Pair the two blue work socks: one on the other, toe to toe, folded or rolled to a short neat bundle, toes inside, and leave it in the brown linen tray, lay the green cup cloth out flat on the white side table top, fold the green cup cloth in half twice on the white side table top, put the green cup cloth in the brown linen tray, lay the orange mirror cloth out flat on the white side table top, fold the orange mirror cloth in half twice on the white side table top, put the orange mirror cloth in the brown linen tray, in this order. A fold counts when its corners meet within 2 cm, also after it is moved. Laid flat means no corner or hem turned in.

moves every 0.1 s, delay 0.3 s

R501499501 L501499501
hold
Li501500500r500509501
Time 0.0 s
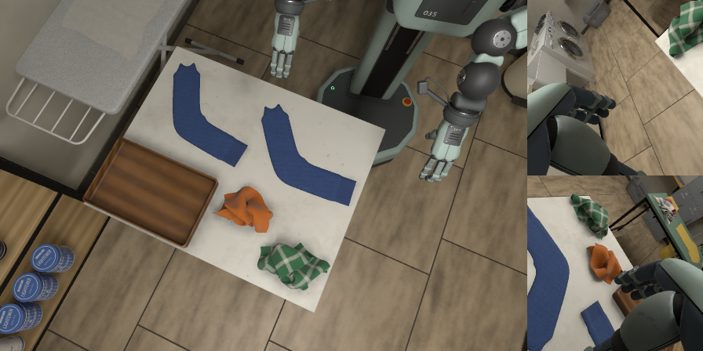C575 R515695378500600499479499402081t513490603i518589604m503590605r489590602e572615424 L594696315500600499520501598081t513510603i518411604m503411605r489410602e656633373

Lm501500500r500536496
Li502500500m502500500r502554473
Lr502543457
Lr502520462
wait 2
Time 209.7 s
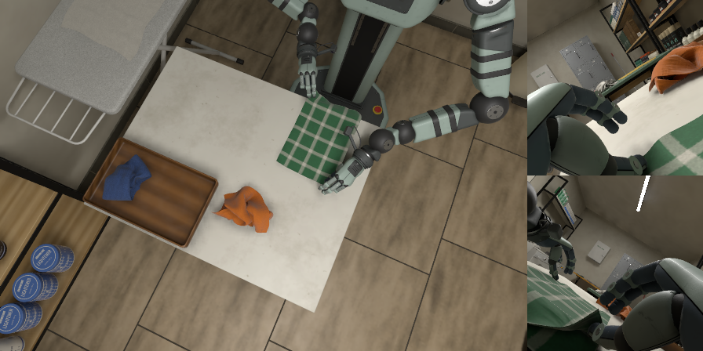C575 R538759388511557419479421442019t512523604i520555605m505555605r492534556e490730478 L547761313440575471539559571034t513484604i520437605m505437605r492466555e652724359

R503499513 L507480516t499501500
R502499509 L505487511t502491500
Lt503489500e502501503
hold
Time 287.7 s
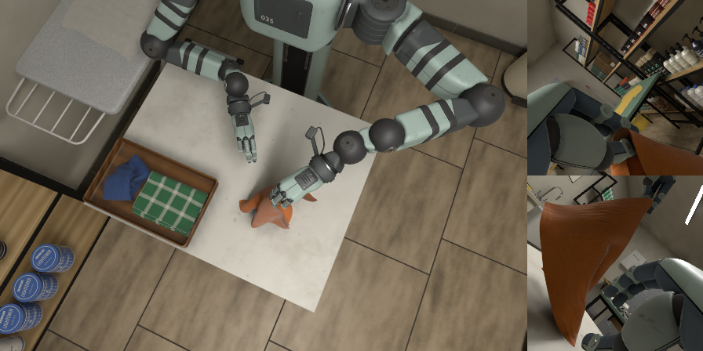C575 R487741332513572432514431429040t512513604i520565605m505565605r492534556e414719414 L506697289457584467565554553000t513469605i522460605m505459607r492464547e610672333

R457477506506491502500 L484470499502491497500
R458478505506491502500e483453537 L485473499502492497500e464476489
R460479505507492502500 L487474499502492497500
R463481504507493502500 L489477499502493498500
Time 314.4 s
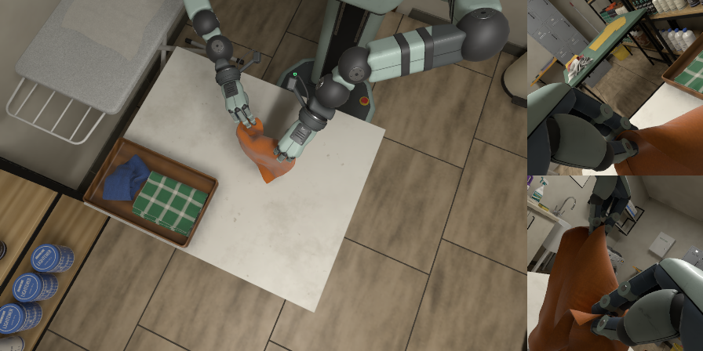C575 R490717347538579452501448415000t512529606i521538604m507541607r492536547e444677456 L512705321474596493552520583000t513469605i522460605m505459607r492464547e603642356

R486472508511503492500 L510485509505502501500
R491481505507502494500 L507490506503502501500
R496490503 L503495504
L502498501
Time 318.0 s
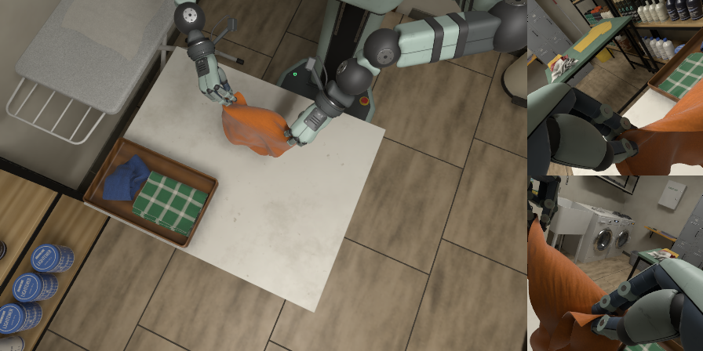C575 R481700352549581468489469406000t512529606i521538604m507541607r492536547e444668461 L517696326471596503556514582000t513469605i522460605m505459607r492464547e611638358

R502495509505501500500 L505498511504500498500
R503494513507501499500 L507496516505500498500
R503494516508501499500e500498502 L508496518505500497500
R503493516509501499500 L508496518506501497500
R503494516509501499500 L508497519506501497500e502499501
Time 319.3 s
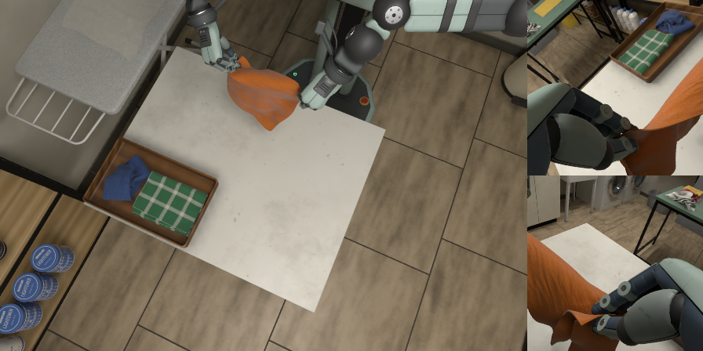C575 R484692375554584499482511402000t512530606i521538604m507541607r492536547e445660464 L526692353484594531557483580000t514467604i523460605m505460607r492464547e614632362

R502494516509502498500 L508497518506500497500
R502494516508502499500 L508497517506500497500e501502498
R502495513507501499500 L508497514505500497500
R501497509505501499500e503491499 L507498510504500498500
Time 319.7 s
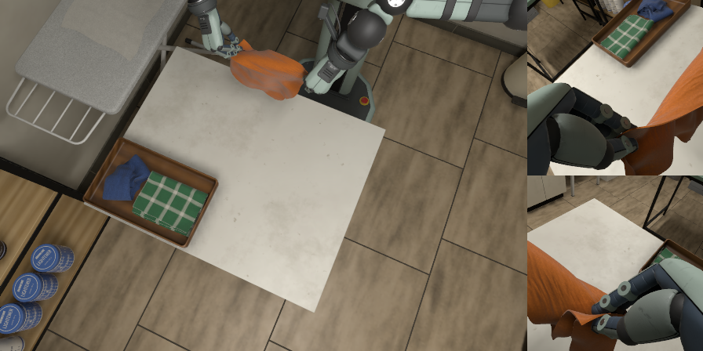C575 R485690383557581512481527406000t512530606i521538604m507542607r492536547e446657464 L528690362489590541556471578000t514466604i523459605m505460607r492464547e615630363

R500499505503500500500e502494500 L505500505
R500499502
hold
hold
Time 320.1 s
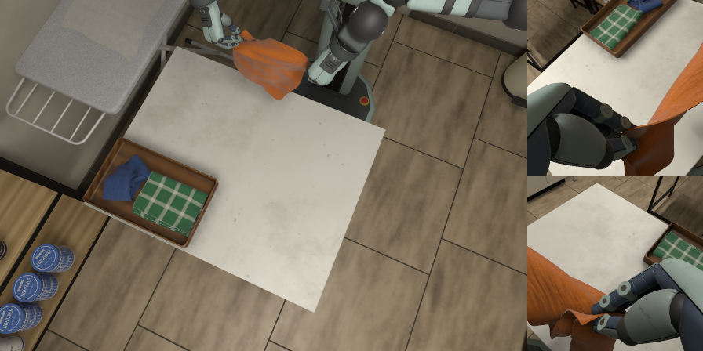C575 R485688387558579517480534408000t512530605i521538604m507542607r492536547e447654465 L530689367491588546555466576000t515466604i523459605m505460607r492464547e615630363

hold
hold
hold
hold
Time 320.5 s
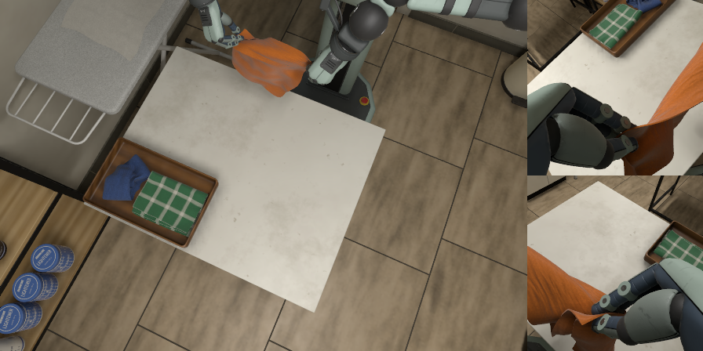C575 R485688387558579518481535408000t512530605i521538604m507542607r492536547e447654464 L530690367491588546555466576000t515466604i523459605m505460607r492464547e615630363

hold
hold
hold
hold
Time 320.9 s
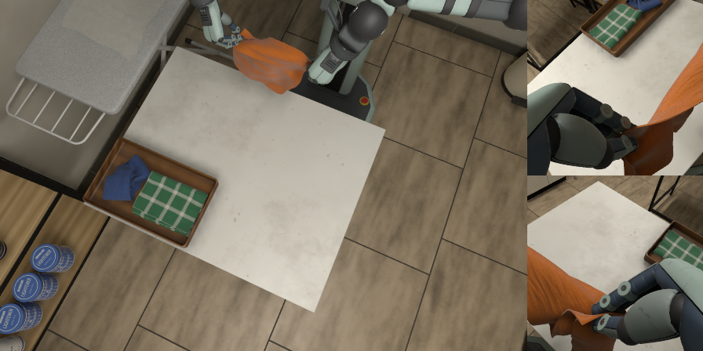C575 R485688387558579518481535408000t512530605i521538604m507542607r492536547e447654464 L530690367491588546555466576000t515466604i523459605m505460607r492464547e615630363

hold
hold
hold
hold
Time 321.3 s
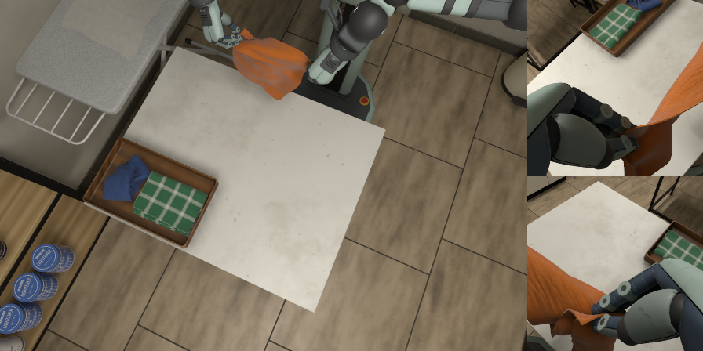C575 R485688387558579518481535408000t512530605i521538604m507542607r492536547e447654464 L530690367491588546555466576000t515466604i523459605m505460607r492464547e615630363

hold
hold
hold
hold
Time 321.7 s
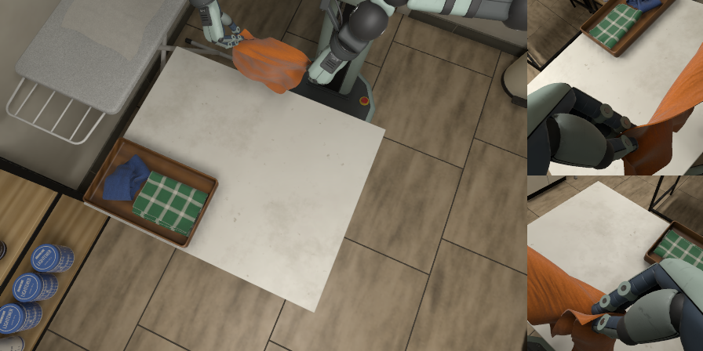C575 R485688387558579518481535408000t512530605i521538604m507542607r492536547e447654464 L530690367491588546555466576000t515466604i523459605m505460607r492464547e615630363

hold
hold
hold
hold
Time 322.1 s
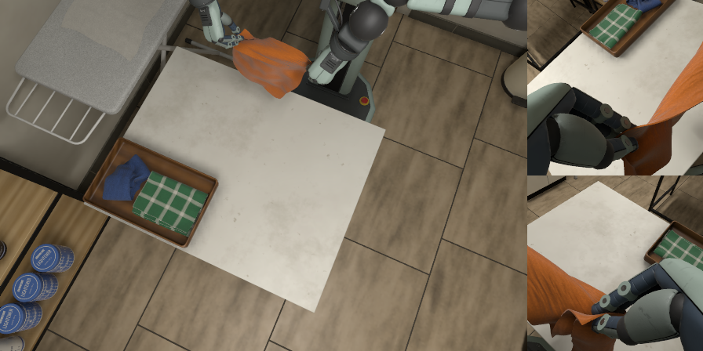C575 R485688387558579518481535408000t512530605i521538604m507542607r492536547e447654464 L530690367491588546555466576000t515466604i523459605m505460607r492464547e615630363

hold
hold
hold
hold
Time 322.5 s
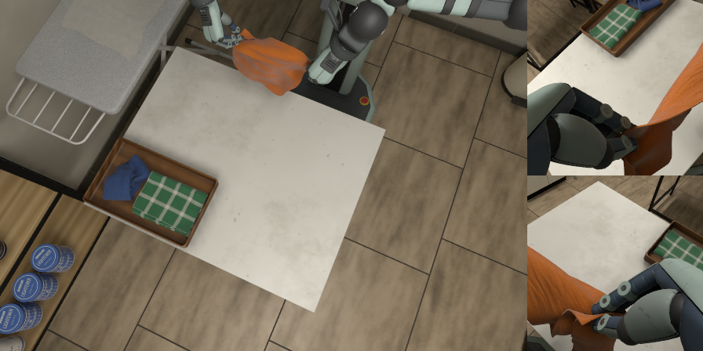C575 R485688387558579518481535408000t512530605i521538604m507542607r492536547e447654464 L530690367491588546555466576000t515466604i523459605m505460607r492464547e615630363

hold
hold
hold
hold
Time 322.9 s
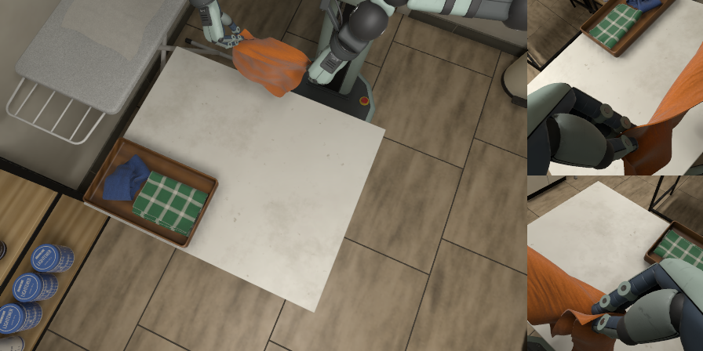C575 R485688387558579518481535408000t512530605i521538604m507542607r492536547e447654464 L530690367491588546555466576000t515466604i523459605m505460607r492464547e615630363

hold
hold
hold
hold
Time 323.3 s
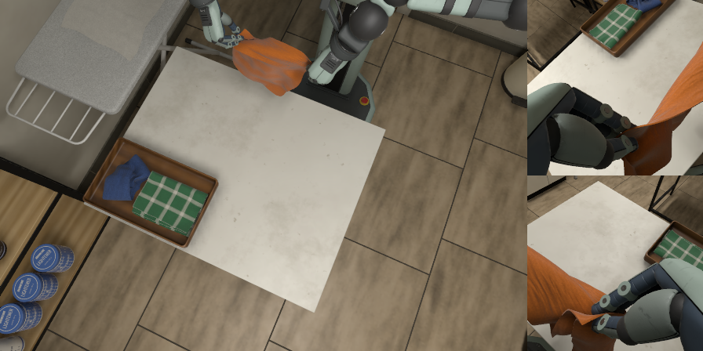C575 R485688387558579518481535408000t512530605i521538604m507542607r492536547e447654464 L530690367491588546555466576000t515466604i523459605m505460607r492464547e615630363

hold
hold
hold
hold
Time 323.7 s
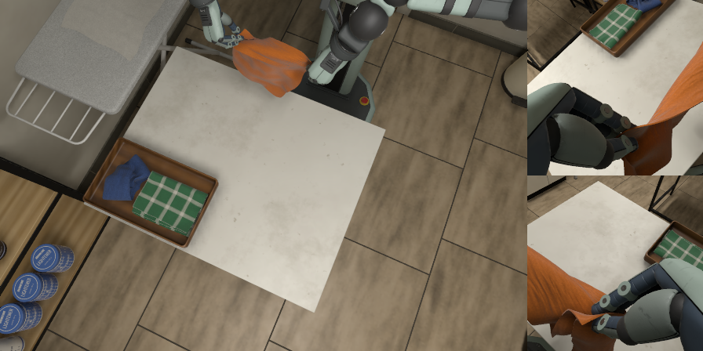C575 R485688387558579518481535408000t512530605i521538604m507542607r492536547e447654464 L530690367491588546555466576000t515466604i523459605m505460607r492464547e615630363

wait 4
R501501504500502497500 L504500503501501499500
R502502507501503494500 L505501507502501497500
R503502509502503493500 L506502509502501497500
R503502510502503492500e499505512 L506502509502501497500
R503502509501504492500 L506502508502501497500
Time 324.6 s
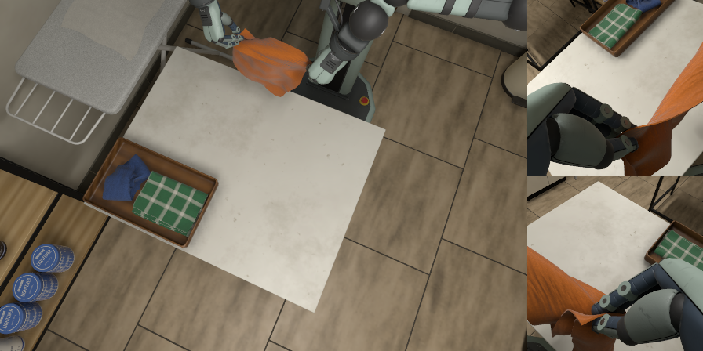C575 R486689388561577517480536409000t512530605i521538604m507542607r492536547e446656466 L531690367492588547555464575000t515466604i523459605m505460607r492464547e615630363

R504502509501504491500 L507502509502501496500
R505504513502505489500 L508503512502501495500
R506505516503507486500 L508503515503502494500
R506505518503508485500 L508503517504502494500
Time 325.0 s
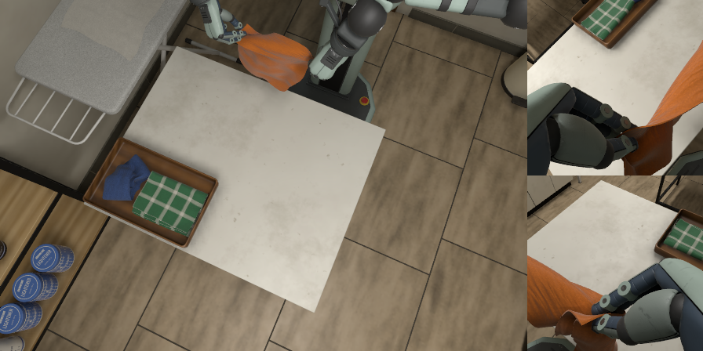C575 R487689392570569516480540411000t512530606i521538604m507542607r492536547e446659472 L532690371497587550554460574000t514466604i523459605m505460607r492464547e614629363

R506505518503507486500 L508503517504502495500
R506504515503506488500 L508503514503502495500
R506503511502505490500 L507502510502501496500
R505503509502505492500 L506502509502501497500
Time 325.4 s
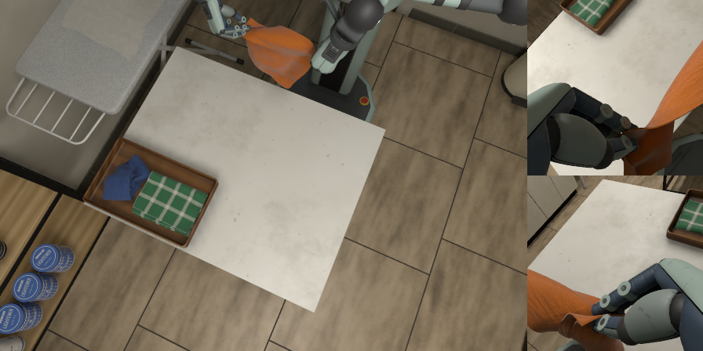C575 R490691398584553511481548414000t512530605i521538604m507542607r492536547e446667482 L535692378505584554552452571000t514466604i523459605m505460607r492464547e612628364

R504502509502505493500 L505502509502501497500
R504502509501504493500 L505502508502501497500
R504502508501504494500 L505502507502501497500
R502501505500503496500 L503501505
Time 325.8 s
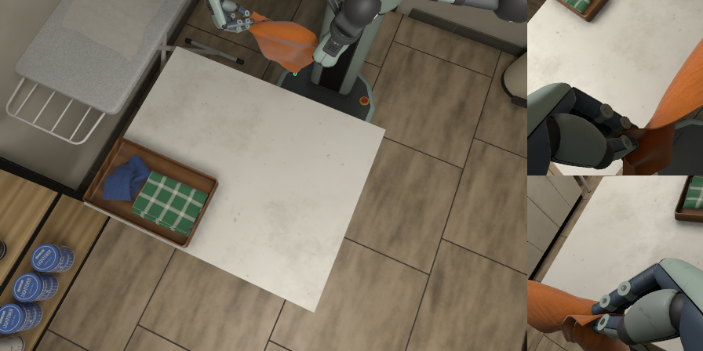C575 R492692403591541506482554418000t512530605i521538604m507542607r492536547e448672489 L537693382510582556550447568000t514466604i523459605m505460607r492464547e611628365

hold
R501499500500500500500 L502500500
hold
hold
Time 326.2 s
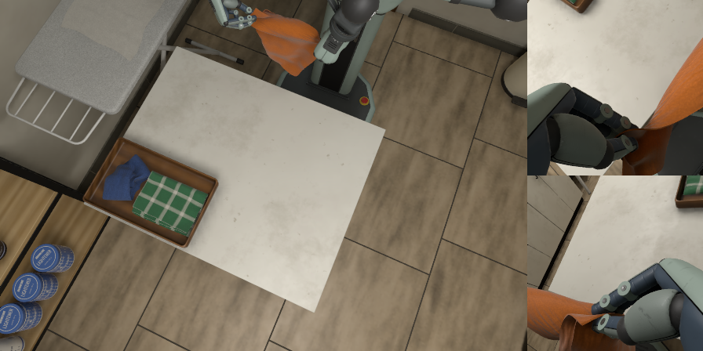C575 R493693405594534502482556419000t511531605i521538604m507542608r492536547e449674493 L538693385513580558549444567000t514466604i523459605m505460607r492464547e610628365

hold
hold
hold
hold
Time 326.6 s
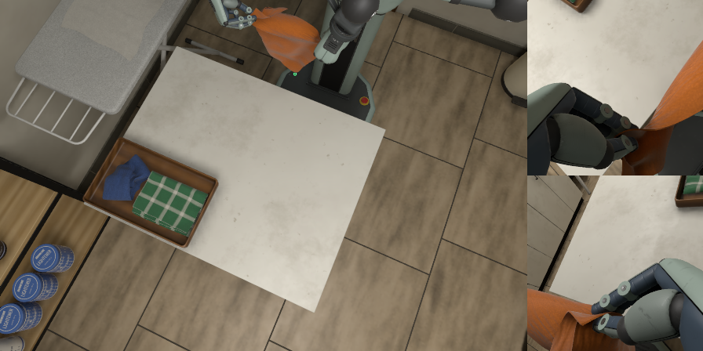C575 R493693405594534502482557420000t511531605i521538604m507542608r492536547e449674493 L538693385513580558549444567000t514466604i523459605m505460607r492464547e610628365

hold
hold
hold
hold
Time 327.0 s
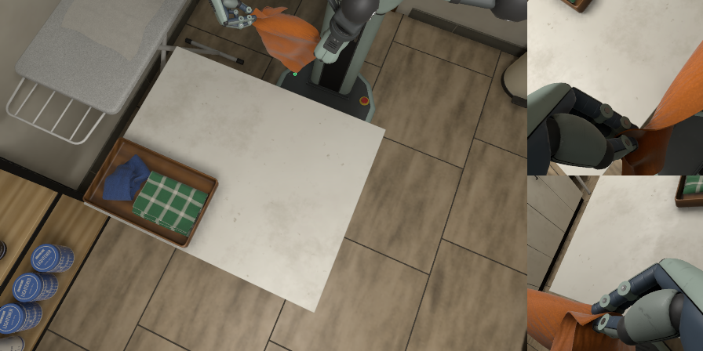C575 R493693405594534502482557420000t511531605i521538604m507542608r492536547e449674493 L538693385513580558549444567000t514466604i523459605m505460607r492464547e610628365

hold
hold
hold
hold
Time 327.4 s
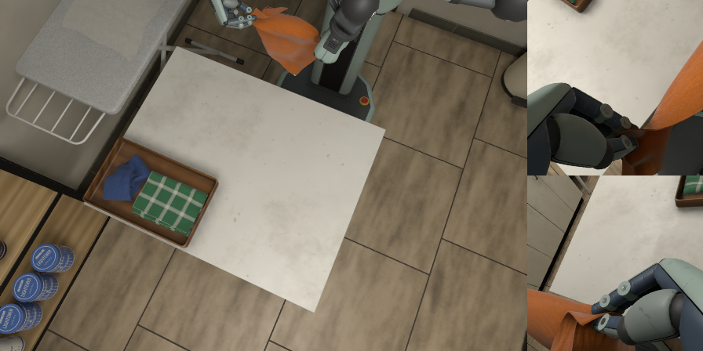C575 R493693405594534502482557420000t511531605i521539604m507542608r492536547e449674493 L538693385513580558549444567000t514466604i523459605m505460607r492464547e610628365

hold
hold
hold
hold
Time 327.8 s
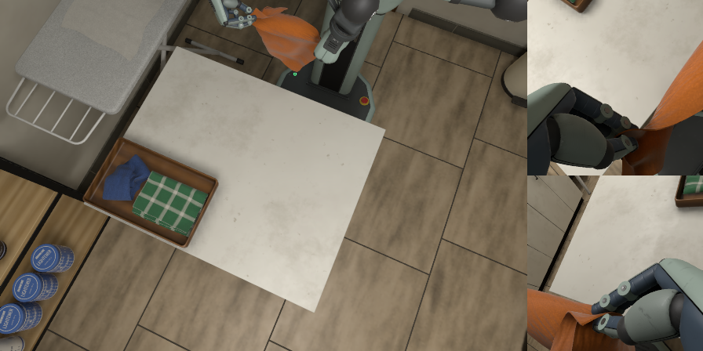C575 R493693405594534502482557420000t511531605i521539604m507542608r492536547e449674493 L538693385513580558549444567000t514466604i523459605m505460607r492464547e610628365

hold
hold
hold
hold
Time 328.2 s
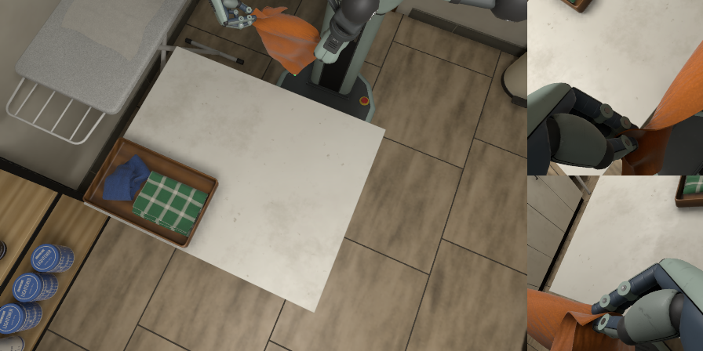C575 R493693405594534502482557420000t511531605i521539604m507542608r492536547e449674493 L538693385513580558549444567000t514466604i523459605m505460607r492464547e610628365

hold
hold
hold
hold
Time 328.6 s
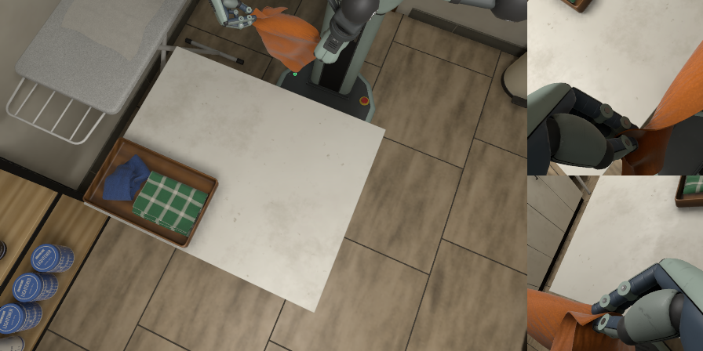C575 R493693405594534502482557420000t511531605i521539604m507542608r492536547e449674493 L538693385513580558549444567000t514466604i523459605m505460607r492464547e610628365

R501500491497500501500 L499494491497501502500
R502501481494500503500 L496487482494502503500
R502503471491501504500 L493480471490502504500
R502503465489501505500 L492476466487502505500
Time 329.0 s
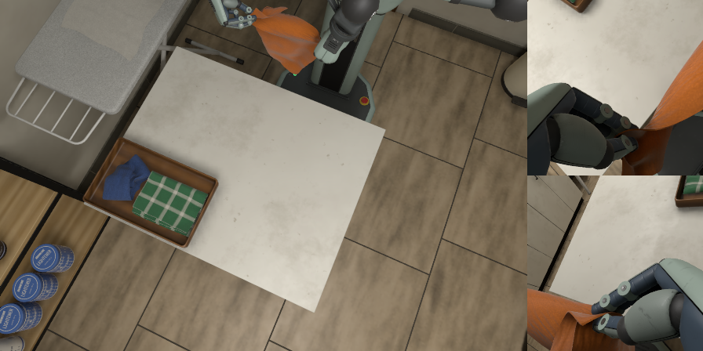C575 R493693405594534502482556419000t511531605i521538604m507542608r492536547e449674492 L538693385513581558549444567000t514466604i523459605m505460607r492464547e610627365

R503503462488502506500 L491474462486502505500e498489510
R506502460487502507500 L492473462486502505500
R509502459487503507500 L492473464486502505500
R511501458487503508500 L493471464485501505500
